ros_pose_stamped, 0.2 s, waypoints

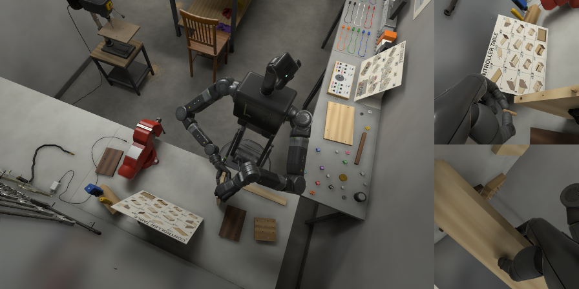R 478 14 162, 96 28 2, -28 95 -15, 9, tips 15 39 124, 20 64 125, 4 62 124, -13 60 121, -27 60 109. L 534 62 297, 24 12 -96, -70 71 -9, 0, tips 17 -36 106, 19 -53 108, 6 -44 66, -10 -41 59, -22 -41 54. Base. Camera 725 145 1380, -35 -21 -91, -51 86 -1
right_pose: {position: {x: 0.4778, y: 0.0137, z: 0.1615}, orientation: {x: -0.150, y: 0.684, z: 0.050, w: 0.712}}
right_gripper: {position: 0.0087}
right_thumb: {thumb_x: 0.0148, thumb_y: 0.0391, thumb_z: 0.1237}
right_index: {index_x: 0.0201, index_y: 0.0635, index_z: 0.1246}
right_middle: {middle_x: 0.0042, middle_y: 0.0620, middle_z: 0.1243}
right_ring: {ring_x: -0.0125, ring_y: 0.0596, ring_z: 0.1210}
right_little: {little_x: -0.0274, little_y: 0.0599, little_z: 0.1087}
left_pose: {position: {x: 0.5338, y: 0.0623, z: 0.2972}, orientation: {x: -0.382, y: 0.914, z: 0.009, w: 0.134}}
left_gripper: {position: 0.0000}
left_thumb: {thumb_x: 0.0172, thumb_y: -0.0363, thumb_z: 0.1061}
left_index: {index_x: 0.0188, index_y: -0.0532, index_z: 0.1084}
left_middle: {middle_x: 0.0062, middle_y: -0.0436, middle_z: 0.0664}
left_ring: {ring_x: -0.0102, ring_y: -0.0411, ring_z: 0.0595}
left_little: {little_x: -0.0215, little_y: -0.0407, little_z: 0.0540}
base: {forward: 0.0000, left: 0.0000, turn_left: 0.000}

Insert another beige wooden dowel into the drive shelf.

right_pose: {position: {x: 0.4779, y: 0.0125, z: 0.1577}, orientation: {x: -0.146, y: 0.689, z: 0.053, w: 0.707}}
right_gripper: {position: 0.0000}
right_thumb: {thumb_x: 0.0234, thumb_y: 0.0771, thumb_z: 0.1017}
right_index: {index_x: 0.0199, index_y: 0.0368, index_z: 0.1127}
right_middle: {middle_x: 0.0044, middle_y: 0.0545, middle_z: 0.1211}
right_ring: {ring_x: -0.0114, ring_y: 0.0558, ring_z: 0.1202}
right_little: {little_x: -0.0273, little_y: 0.0598, little_z: 0.1087}
left_pose: {position: {x: 0.5409, y: 0.0344, z: 0.3021}, orientation: {x: -0.346, y: 0.928, z: 0.006, w: 0.140}}
left_thumb: {thumb_x: 0.0177, thumb_y: -0.0385, thumb_z: 0.1042}
left_index: {index_x: 0.0194, index_y: -0.0512, index_z: 0.1071}
left_middle: {middle_x: 0.0062, middle_y: -0.0436, middle_z: 0.0663}
left_ring: {ring_x: -0.0104, ring_y: -0.0413, ring_z: 0.0593}
left_little: {little_x: -0.0211, little_y: -0.0407, little_z: 0.0540}
base: {forward: 0.0000, left: 0.0001, turn_left: 0.000}
